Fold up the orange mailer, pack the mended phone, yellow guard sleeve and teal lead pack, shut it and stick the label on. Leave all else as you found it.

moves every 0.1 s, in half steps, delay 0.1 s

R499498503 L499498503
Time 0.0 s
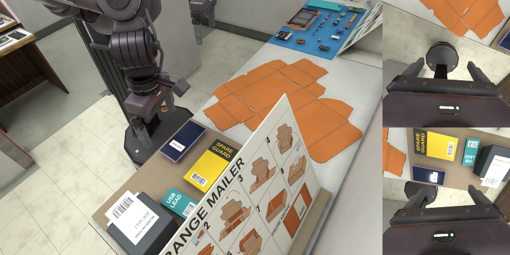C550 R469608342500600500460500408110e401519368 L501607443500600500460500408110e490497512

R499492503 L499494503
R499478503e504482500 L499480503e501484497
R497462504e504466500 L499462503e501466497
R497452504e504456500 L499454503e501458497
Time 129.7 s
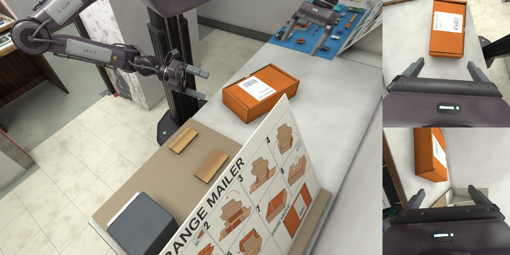C550 R498630400590523462514404476110e377573407 L577619427455585472447501585110e604550521

hold
L499500503
hold
hold
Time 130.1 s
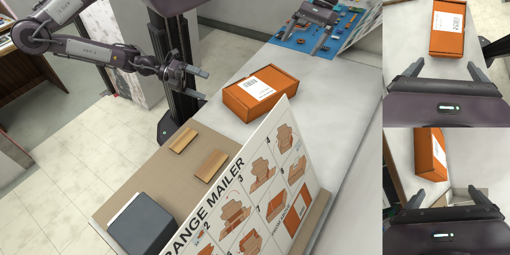C550 R499630400590523462514404476110e377573407 L577619427455585472447501585110e604550521

hold
hold
hold
hold
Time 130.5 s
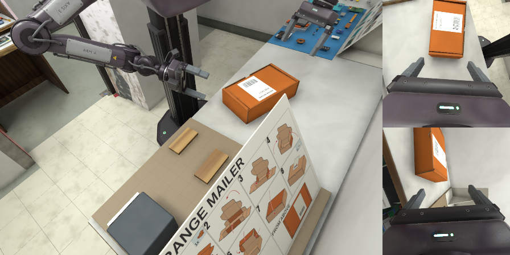C550 R499630400590523462514404476110e377573407 L577619427455585472447501585110e604550521

done
